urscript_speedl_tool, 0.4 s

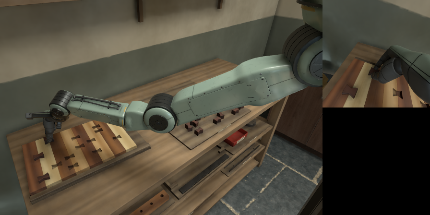R -476 588 653, -29 94 -15, -49 -1 87, 0, tips 19 43 149, 21 71 150, 8 54 79, -13 51 70. Base. Camera 649, 0 56 83, 100 0 0

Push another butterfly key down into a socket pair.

speedl(in_tool([-0.001, 0.001, 0.009, 0.00, 0.00, 0.00]), a=5)
rq_move(255)
set_thumb([0.000, -0.006, 0.002])
set_index([-0.001, 0.007, 0.004])
set_middle([0.000, 0.000, 0.000])
set_ring([0.000, -0.003, 0.003])
set_base([0.000, 0.000, 0.000])
